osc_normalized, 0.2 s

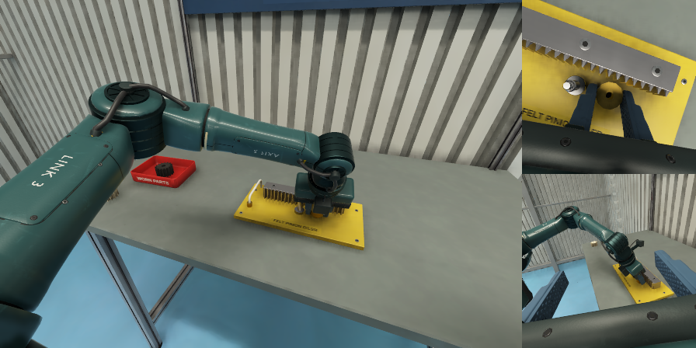R 367 -228 295, 28 96 -7, 96 -27 10, 110. L 551 37 31, 43 5 -90, 11 -99 0, 30. Base. Camera 114 29 383, 81 28 -52, 32 -95 0

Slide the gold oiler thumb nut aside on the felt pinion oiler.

[0.000, 0.000, 0.000, 0.000, 0.000, 0.000, -1.00, -0.021, -0.034, 0.052, 0.000, 0.000, 0.000, 1.00, 0.000, 0.000, 0.000]
